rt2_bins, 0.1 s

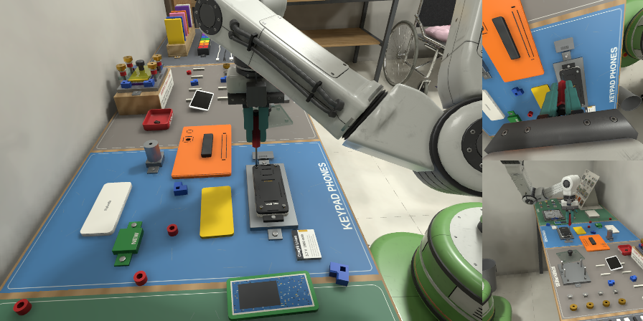R 638 1 910, 0 0 -100, -100 2 0, 15. Base. Camera 660 476 1208, 1 -79 -61, -100 1 -4

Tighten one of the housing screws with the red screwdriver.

0 128 128 127 128 128 128 255 128 128 128
